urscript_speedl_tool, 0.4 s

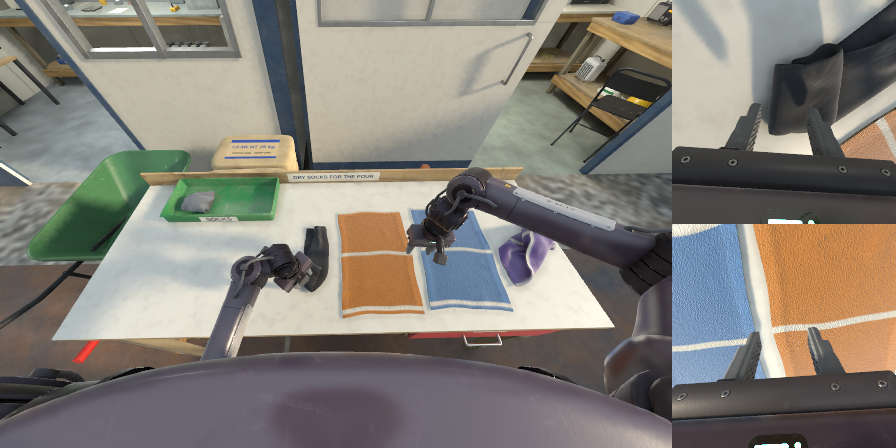R 254 610 335, 0 100 9, -100 -1 4, 50. L -110 706 281, 14 98 16, 63 -21 75, 48. Base. Head 0 54. Camera 1570, 0 81 58, 100 0 0

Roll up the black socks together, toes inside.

speedl(in_tool([0.000, 0.001, 0.000, 0.00, 0.00, 0.00]), a=5) # right
rq_move(140) # right
speedl(in_tool([-0.002, -0.005, 0.056, 0.01, 0.00, 0.00]), a=5) # left
rq_move(144) # left
set_base([0.000, 0.000, 0.000])
set_head([0.00, 0.00])
